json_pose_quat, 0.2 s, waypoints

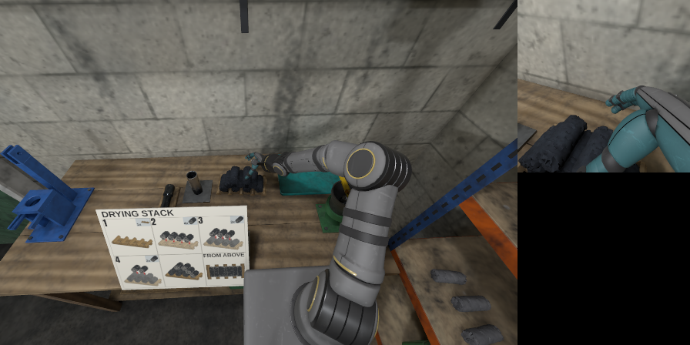R 567 174 140, 3 64 -76, 100 -4 0, 81, tips 14 -15 101, 18 94 102, 3 94 103. Base. Head -3 50. Camera 17 155 761, 64 -3 -77, -5 -100 0
{"arm": {"position": [0.567, 0.174, 0.140], "rotation": [0.238, -0.678, -0.650, -0.247], "gripper": 0.081, "thumb": [0.014, -0.015, 0.101], "index": [0.018, 0.094, 0.102], "middle": [0.003, 0.094, 0.103]}, "base": [0.000, 0.000, 0.000], "head": [-0.051, 0.872]}

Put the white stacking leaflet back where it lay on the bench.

{"arm": {"rotation": [0.239, -0.678, -0.650, -0.247], "thumb": [0.013, -0.015, 0.101]}, "head": [-0.050, 0.871]}
